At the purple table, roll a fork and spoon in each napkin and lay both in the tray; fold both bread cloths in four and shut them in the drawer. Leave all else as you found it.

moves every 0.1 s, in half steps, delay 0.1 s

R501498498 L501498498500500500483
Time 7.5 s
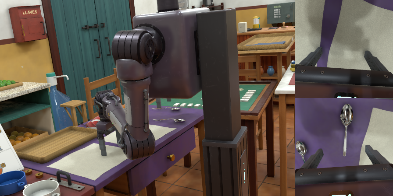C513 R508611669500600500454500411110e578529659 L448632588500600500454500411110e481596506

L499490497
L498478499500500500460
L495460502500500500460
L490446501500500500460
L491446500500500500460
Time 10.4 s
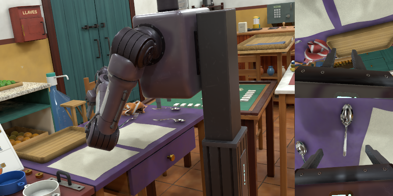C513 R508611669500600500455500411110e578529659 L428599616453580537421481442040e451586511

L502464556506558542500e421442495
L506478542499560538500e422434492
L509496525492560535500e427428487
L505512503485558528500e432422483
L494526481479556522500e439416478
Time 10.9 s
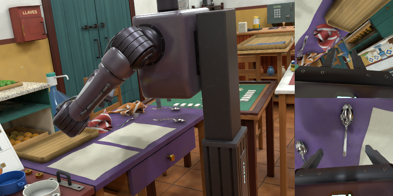C513 R508611669500600500455500411110e578529659 L428592630456561566414449489040e429570508

L482538458472550519500e444412474
L469546435466544513500e453410474
L457544415461536508500e463410473
L446538398458528502500e469408469
L441530383458520498500e479412468
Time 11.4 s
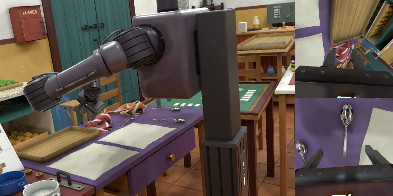C513 R508611669500600500455500411110e579529659 L421603617475574562430442541040e415545500

R502498496 L437520374457510495500e485422465
L438508368458504493500e491426466
L445498367462498491500e496428466
L454488372466494488500e504436468
L463480380469490485500e506442469
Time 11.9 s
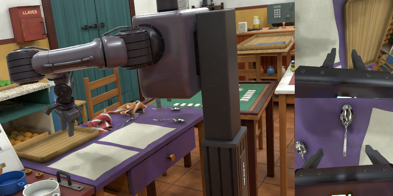C513 R508611669500600500455500411110e579529659 L403607579485595528432470567040e411520487

L472476389474488486500e508448473
L479474402477486488500e509458475
L486474417482486488500e509466480
L494478433485488490500e508472486
L498480446489490492500e507480488
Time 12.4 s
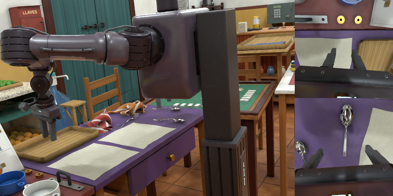C513 R508611669500600500455500411110e579529659 L396601554495600507422492562040e414510480

L500486459492492493500e505488491
L498490474496496495500
L500494488
L502498496498500499500
hold
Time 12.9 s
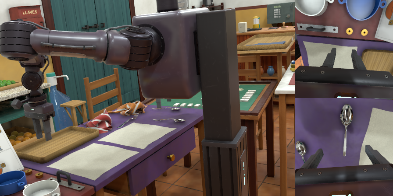C513 R508611669500600500455500411110e579529659 L395598544500600500418500558040e415507477

L501500498
hold
hold
R499498497
R498500495
R497500494
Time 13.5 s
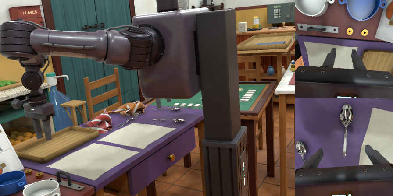C513 R508611669500600500454500411110e579529659 L395598544500600500418500558040e415507477

R495502493499498502500
R492502489e491504504
R491502488499498502500e490504506
R488502489499496502500e485504507
R489504487497496501500e486500508
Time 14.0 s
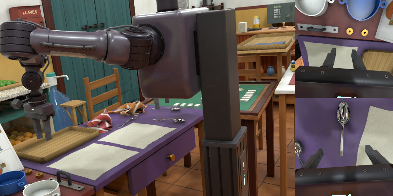C513 R505613666499600499457498410110e577531660 L395598545500600500418500558040e415506477

R486502488e484500509
R488504484499496502500e484498509
R487502486499496502500e484496509
R487504486497496501500e484498509 L502498496
R486502488499496502500e481494510
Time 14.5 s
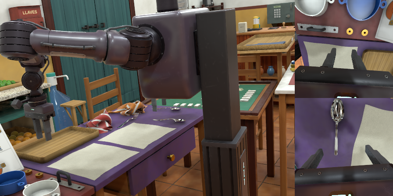C513 R501614663498600497460496409110e573531662 L395598544500600500418500558040e415506477

R489502487500496500500e483490511
R491502488500496500500e485488510
R491500491500496500500e484488509
R493500492500496500500e486488508
R496500495502498501500e487486507
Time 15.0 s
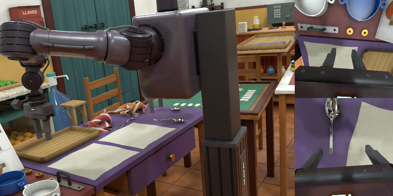C513 R497615661498600497463496407110e570530664 L395598544500600500418500558040e415507477

R501500498503498499500e487482507
R503498499503498499500e490482506
R504498502503500499500e494488503
R508498502503500499500e495494502
R509498505503500499500e497494501
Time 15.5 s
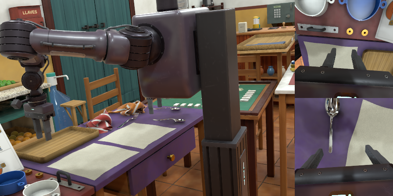C513 R496615662499600499464499407110e568525665 L395598544500600500418500558040e415506477

R511500504504502497500e497494501 Le500504504
R511498508
R513498509503504499500
R519502508502506496500
R516500509503506499500e504498500
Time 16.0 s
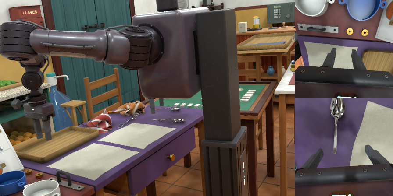C513 R500615664501600502462502408110e568521665 L395598544500600500418500558040e415507477

R516500509503506499500e509502496 Le499506502
R516498509503506499500e509504496 Le498496504
R518500505500506500500e508500498
R516502504500506500500e508500498
R517504502500506500500e508502498
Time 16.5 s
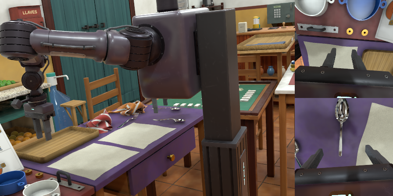C513 R504616667502600503456503410110e570519664 L395598544500600500419500558040e415507477

R512502502500506500500e508502498
R513502500500508500500e509504496 Le497502505
R514502499499508502500e508504498
R510502499499506502500e508504498
R511504497499506502500e505506498
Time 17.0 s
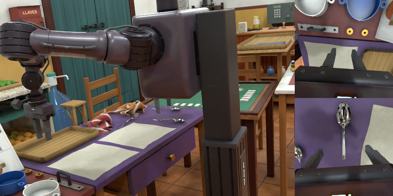C513 R507617667501600502450502413110e574518662 L395598544500600500418500558040e415507477

R509504496e505506498
R507504495499504502500e502506501
R506504494497504501500e502506501
R505502496497504501500e499506502
R505502496e500504500
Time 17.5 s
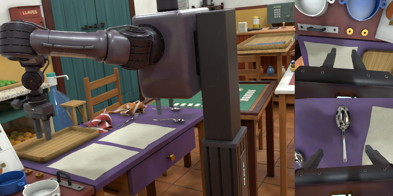C513 R509619667500600500447500415110e576519661 L395598544500600500418500558040e415507477

R505500496500502500500e499502502
Re499502502
hold
hold
R501500498
hold
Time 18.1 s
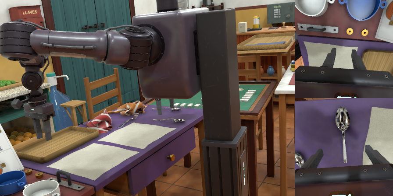C513 R510619666500600500445500416110e577520661 L395598544500600500418500558040e415507477

hold
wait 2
R502496496
R503496495
hold
hold
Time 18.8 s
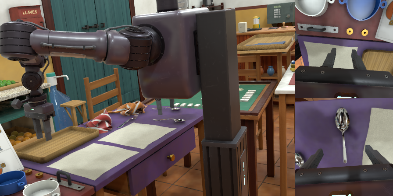C513 R510619666500600500446500416110e577520661 L395598544500600500418500558040e415507477

hold
R501508498500500500481
R504520497500500500460
R504532497500500500460
R502540496501502503460
R501536498
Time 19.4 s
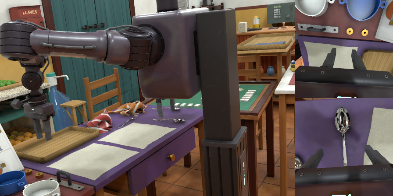C513 R510625666500600500445500416102e575520662 L395598544500600500418500558040e415507477

R502524496500500500460
R502510496500500500460
R501502498502500501466
hold
hold
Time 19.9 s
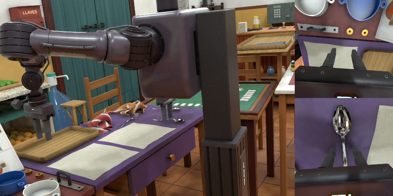C513 R510630666500600500445500417037e574521662 L395598544500600500418500558040e415507477

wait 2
R501500498
R501502498
R501504498
R501506498
R499506497
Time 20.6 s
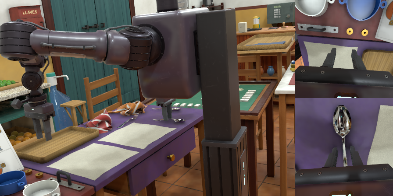C513 R510631666500600500445500417032e573521663 L395598544500600500418500558040e415507477

R499504497
R501504498
R504506497498500499500
R502506496
R501504498
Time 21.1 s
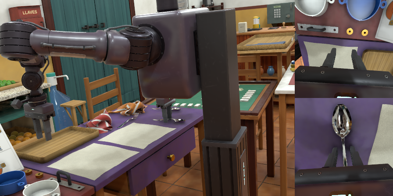C513 R510633666500600499445500417032e572522663 L395598544500600500418500558040e415507477

R501504498
R501508498500498500500
R501498498500500500500
hold
hold
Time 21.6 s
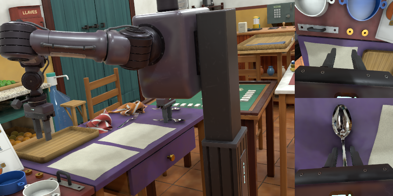C513 R510633666500600500445500416032e572522663 L395598544500600500418500558040e415507477

hold
hold
hold
R501496498500498500468
hold
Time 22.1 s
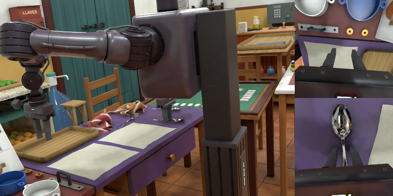C513 R510633666500600500445500416032e572522663 L395598544500600500418500558040e415507477

hold
R501496498
hold
hold
hold
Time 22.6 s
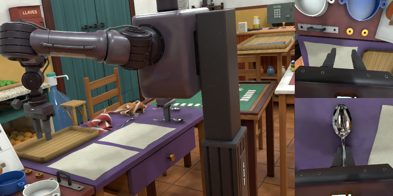C513 R510632666500600500446500416007e572522663 L395598544500600500418500558040e415507477

hold
hold
R497486496500498500500
R494470494502494501500
R490452490502490501500
R482440483500484500500
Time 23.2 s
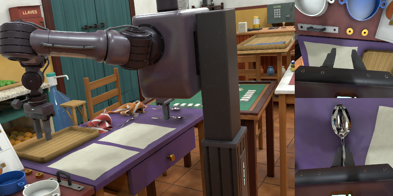C513 R509626665500600500449500414006e574521662 L395598545500600500418500558040e415507477

R471450473500478500500
R461470463500474500500
R453484456500472500500
R449492452500472500500
R447496451500470500500
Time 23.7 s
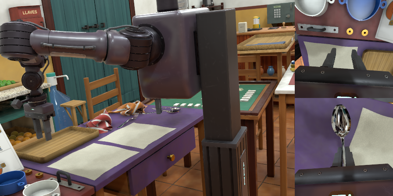C513 R497619655499600500472500404006e566524666 L395598544500600500418500558040e415507477

R450496450500470500500
R450496450500470500500
R450494450500470500500
R449494452500472500500e425516512
R447496451500470500500e420510509
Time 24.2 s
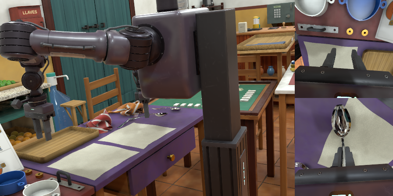C513 R483618642500600500500500400006e547530671 L395598544500600500418500558040e415507477

R449496452500470500500e416498504
R450494450500472500500e413486500
R450494450500470500500e413482496
R452496451500470500500e411480488
R449496452499470502500e415468485
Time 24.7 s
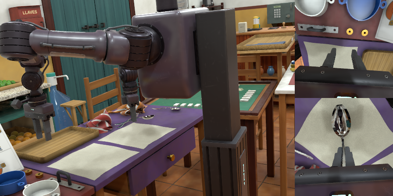C513 R469617630500600500527500404006e529528671 L395598544500600500418500558040e415507477

R449494452499470502500e416466479
R451492453500470500500e420484472
R449494452500472500500e425490470
R450498450500472500500e427482467
R451496453501470503500e429476459
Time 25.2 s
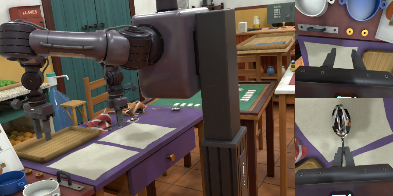C513 R454616617500600500553500415006e506521665 L395598544500600500418500558040e415507477

R450496450501472503500
R453498445500476500500
R453502440500482500500
R452504437500486500500
R455506437500488500500
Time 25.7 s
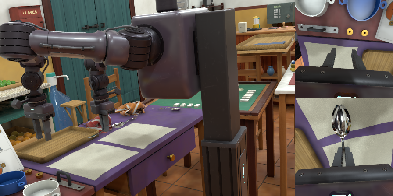C513 R440616602500600500571500429006e488519653 L395598544500600500418500558040e415507477

R453504436499490502500
R454504434499490502500e450502436
R456506435499488502500
R454508438500488500500
R458514443500490500500
